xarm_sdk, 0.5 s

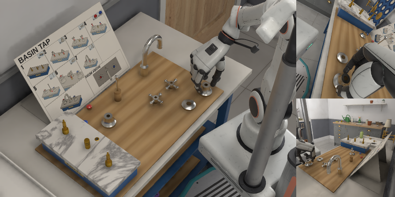R 344 18 49, -2 0 -100, 9 100 0, 23, tips 22 35 177, 22 98 178, 9 62 106, -14 57 94, -30 55 85. Camera -523 920 1352, 54 -39 -75, -58 -82 1
arm.set_servo_cartesian([343.6, 17.9, 48.6, 179.8, -0.9, 175.0])
arm.set_gripper_position(144)
arm.move_thumb(21.5, 35.3, 176.9)
arm.move_index(21.8, 97.6, 178.3)
arm.move_middle(8.8, 61.6, 105.6)
arm.move_ring(-13.8, 57.1, 94.0)
arm.move_little(-30.3, 55.4, 84.7)

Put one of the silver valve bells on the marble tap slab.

arm.set_servo_cartesian([343.9, 18.0, 48.0, 179.9, -0.6, 175.0])
arm.set_gripper_position(75)
arm.move_thumb(21.6, 43.6, 176.9)
arm.move_index(21.9, 90.8, 178.4)
arm.move_middle(8.6, 61.7, 104.7)
arm.move_ring(-13.9, 57.1, 94.1)
arm.move_little(-30.2, 55.6, 84.8)
